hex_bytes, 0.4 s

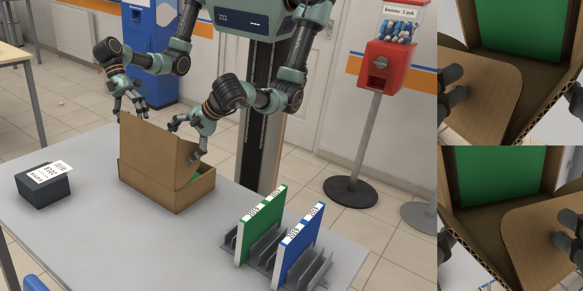R -247 511 1043, 38 81 -45, 70 -57 -43, 90, tips 0 -57 145, 12 51 147, -12 49 147. L -77 511 906, -52 81 28, 56 57 -60, 90, tips 0 57 145, 12 -51 147, -12 -49 147. Base. Camera 732, 3 49 87, 100 -6 0

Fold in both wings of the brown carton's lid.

80B8B47BE7837DE8516C080082C80B8008008008008157FA8127527BE8797D97CC6978007D88068008008008007E97FF800800800
